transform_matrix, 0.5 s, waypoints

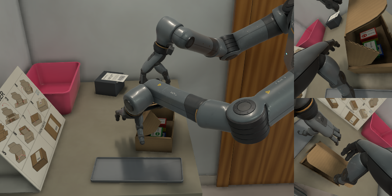R 578 23 998, -31 -6 -95, 95 7 -31, 59, tips 17 11 124, 28 90 125, 6 82 125, -16 83 121. L 647 143 869, -1 0 -100, -54 84 0, 96, tips 17 37 107, 32 -130 106, 6 -131 107, -20 -130 104. Base. Camera 393 1103 1577, 18 -85 -50, -98 -19 -3
right matrix: -0.084 0.947 -0.309 0.578 0.996 0.070 -0.057 0.023 -0.032 -0.313 -0.949 0.998; gripper: 0.059; thumb: 0.017 0.011 0.124; index: 0.028 0.090 0.125; middle: 0.006 0.082 0.125; ring: -0.016 0.083 0.121
left matrix: -0.845 -0.535 -0.006 0.647 -0.535 0.845 -0.001 0.143 0.006 0.002 -1.000 0.869; gripper: 0.096; thumb: 0.017 0.037 0.107; index: 0.032 -0.130 0.106; middle: 0.006 -0.131 0.107; ring: -0.020 -0.130 0.104
base: 0.000 0.000 0.000

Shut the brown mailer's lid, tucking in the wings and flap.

right matrix: -0.076 0.982 -0.174 0.564 0.997 0.071 -0.035 0.022 -0.022 -0.176 -0.984 0.976; gripper: 0.056; index: 0.027 0.084 0.125; middle: 0.006 0.083 0.125
left matrix: -0.893 -0.450 -0.016 0.648 -0.450 0.893 0.025 0.135 0.003 0.029 -1.000 0.855; index: 0.032 -0.129 0.107
base: 0.000 0.000 0.001
